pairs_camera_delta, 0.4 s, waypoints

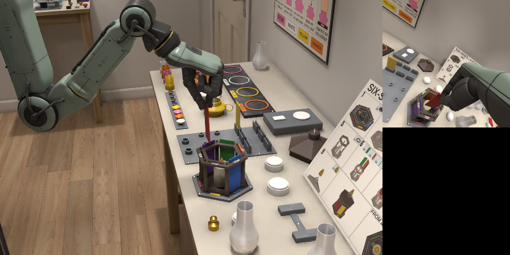R 39 -61 1107, 13 87 47, 99 -12 -7, 0, tips 19 44 149, 23 60 150, 8 54 76, -13 52 67. Base. Camera 1556, -3 -88 -47

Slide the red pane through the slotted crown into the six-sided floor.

position x=-12 y=+32 z=-2 rotation rx=+0.0 ry=+0.0 rz=-0.1 thumb thumb_x=+1 thumb_y=+11 thumb_z=-3 index index_x=+1 index_y=-6 index_z=-2 middle middle_x=+0 middle_y=-1 middle_z=+1 ring ring_x=+0 ring_y=+0 ring_z=+0
